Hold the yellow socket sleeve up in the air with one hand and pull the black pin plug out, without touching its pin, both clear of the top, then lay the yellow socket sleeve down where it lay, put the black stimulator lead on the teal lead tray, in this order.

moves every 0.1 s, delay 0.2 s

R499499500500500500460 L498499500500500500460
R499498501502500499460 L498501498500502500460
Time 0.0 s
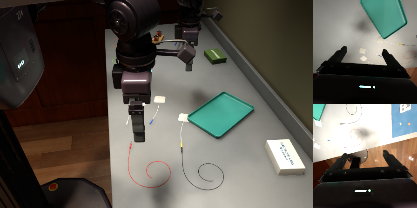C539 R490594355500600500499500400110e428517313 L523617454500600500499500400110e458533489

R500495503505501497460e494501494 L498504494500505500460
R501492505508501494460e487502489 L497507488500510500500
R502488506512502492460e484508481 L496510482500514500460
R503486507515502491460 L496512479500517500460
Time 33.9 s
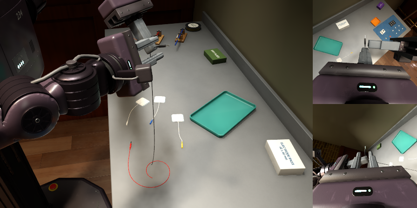C539 R497566378557510582528591469024e391578282 L496571385550576459444493418000e452523486

R475496466 L522498523500496498500e498502511
R482496475 L529498529500494498500e497502513
R488497485 L533498533500493498500
R494498494 L534497534501494498500
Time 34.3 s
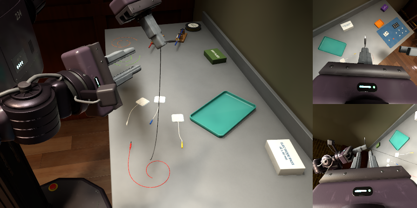C539 R486564362557510582528591470024e379593287 L505570392553575462448494415000e451524492

R498499499 L534497535501494498500
L534498535500493498500
L535498535500493497500e499504507
L535497534501493497500
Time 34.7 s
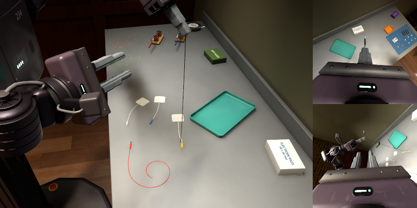C539 R484564359557510582528591469024e378594288 L521569407559574468456496410000e451527497

L534496534501493497500
L533497534501494498500
L534497535500494498500
L533498534500493497500e503503499
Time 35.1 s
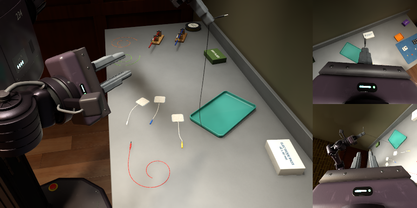C539 R484564359557510582528591469024e378594288 L539568423565572476467498406000e450528499

L531498532501494497500e503501497
L525497527501495498500
L519498521500496499500
L513498514500497499500
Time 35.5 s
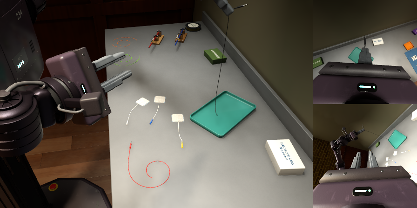C539 R484563359557510582528591469024e378594288 L552568435569570482474500403000e451529499

L508498510500498499500
L503499505500499499500
hold
L498499501
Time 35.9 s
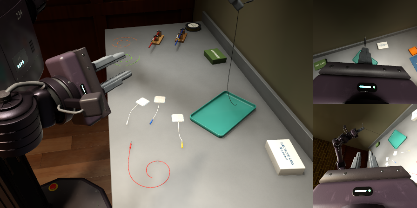C539 R484564359557510582528591469024e378594288 L558567441570570484478500402000e452530498

hold
hold
hold
hold
